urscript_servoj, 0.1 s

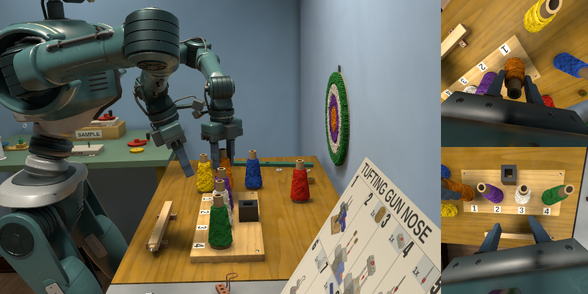R joints 103 30 -115 138 -117 71 99, 325 -75 168, 30 9 -95, 26 -96 0, 58. L joints 88 32 -105 108 -96 76 -151, 403 101 122, -2 0 -100, 74 67 -1, 41. Torso joints 428. Base. Camera 469 -1127 494, -6 97 -26, 100 5 -5
servoj([1.7891, 0.5152, -2.0148, 2.4036, -2.0344, 1.2312, 1.7224]) # right
rq_move(120) # right
servoj([1.5314, 0.5656, -1.8270, 1.8903, -1.6777, 1.3250, -2.6349]) # left
rq_move(161) # left
set_torso([0.428])
set_base([0.000, 0.000, 0.0000])

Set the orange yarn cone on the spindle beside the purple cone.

servoj([1.4922, 0.5530, -1.8484, 1.8676, -1.7200, 1.2924, -2.6331]) # left
rq_move(172) # left
set_base([0.000, 0.000, 0.0001])
